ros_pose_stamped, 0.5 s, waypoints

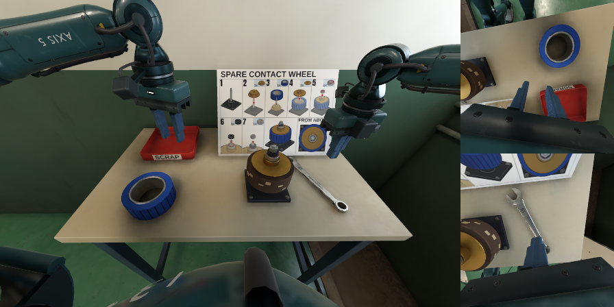R 466 -217 119, 0 0 -100, 28 -96 0, 0. L 404 194 179, -1 0 -100, 24 97 0, 34. Base. Head 8 40. Camera 113 12 383, 76 11 -64, 14 -99 0
right_pose: {position: {x: 0.4658, y: -0.2166, z: 0.1186}, orientation: {x: -0.990, y: -0.140, z: -0.002, w: 0.000}}
right_gripper: {position: 0.0000}
left_pose: {position: {x: 0.4041, y: 0.1942, z: 0.1791}, orientation: {x: -0.122, y: -0.992, z: 0.001, w: 0.003}}
left_gripper: {position: 0.0338}
base: {forward: 0.0000, left: 0.0000, turn_left: 0.000}
head: {pan: 0.142, tilt: 0.698}

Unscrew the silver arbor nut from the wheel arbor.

right_pose: {position: {x: 0.4943, y: -0.1845, z: 0.1016}, orientation: {x: -0.973, y: -0.232, z: -0.002, w: 0.001}}
right_gripper: {position: 0.0400}
left_pose: {position: {x: 0.4042, y: 0.1939, z: 0.1791}, orientation: {x: -0.122, y: -0.992, z: 0.001, w: 0.003}}
base: {forward: 0.0000, left: -0.0001, turn_left: 0.000}
